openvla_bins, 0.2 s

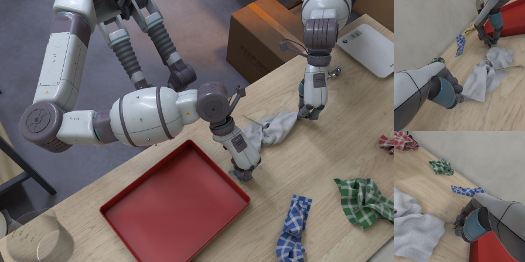R 126 107 998, 0 50 87, 61 69 -40, 0, tips 20 49 152, 31 66 155, 6 64 154. L 335 -58 1077, 0 50 87, -10 -86 50, 0, tips 22 -53 153, 31 -68 156, 7 -55 151. Base. Camera 1790, 0 -50 -87

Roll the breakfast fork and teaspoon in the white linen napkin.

128 128 128 128 128 128 0 128 128 128 128 128 128 129 127 128 128 128 128 128 128 128 0 128 128 128 128 128 128 128 128 128 128 128 128
